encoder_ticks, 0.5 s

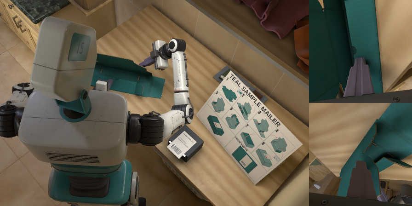R joints 35 25 -11 85 66 -98 95, 537 -175 112, 12 61 -78, -95 -17 -28, 0. L joints 48 18 -97 107 -12 -82 2, 479 -15 33, 83 -14 -54, -53 8 -84, 0. Torso joints 395. Base. Camera -417 -262 1430, 49 1 -87, 6 -100 2
2450,2327,1918,3013,2797,931,3127,0,2591,2251,945,3263,1910,1111,2072,0,395,0,0,2048

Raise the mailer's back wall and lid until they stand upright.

2468,2312,1886,2997,2768,937,3120,0,2589,2252,943,3255,1922,1119,2070,0,395,0,0,2048
